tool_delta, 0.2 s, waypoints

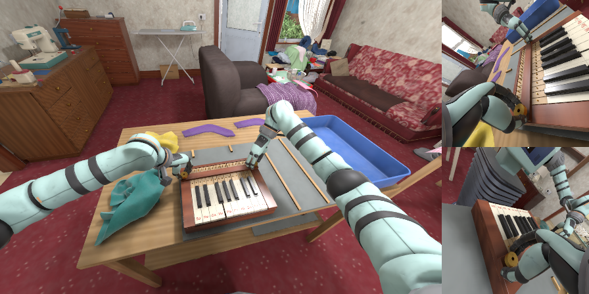R 149 459 399, 0 100 0, -74 0 -67, 32, tips 13 17 104, 20 62 106, 6 62 105. L -115 457 336, -2 100 -1, -60 -2 -80, 15, tips 14 -26 104, 19 -56 105, 6 -53 104. Base. Head -12 33. Camera 547, 3 69 73, 100 -4 0

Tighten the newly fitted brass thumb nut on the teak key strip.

R500500500500500500499t500500500i500500500m500500500 L501499501501500555485t501479492i499513496m499509497 B500500500 E501500
